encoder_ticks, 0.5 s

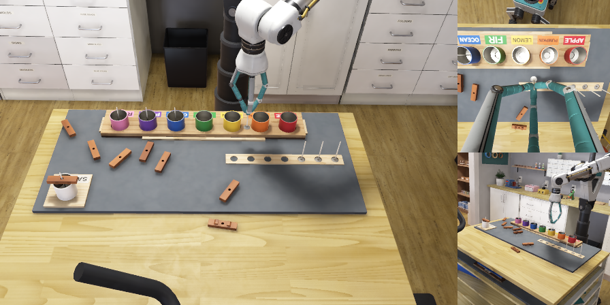R joints 109 10 106 119 -97 -65 -111, 173 -549 1018, 1 0 -100, 97 -24 1, 0, tips 0 -6 200, 7 4 200, -4 2 199. Torso joints 458. Base. Camera 334 -1473 1818, -15 67 -72, 97 26 3
3283,2157,3251,3404,946,1306,783,0,0,-6,200,7,4,200,-4,2,199,458,0,0,2048

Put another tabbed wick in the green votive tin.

3311,2326,3174,3516,978,1312,485,0,0,-5,199,5,2,199,-2,1,198,458,0,0,2048
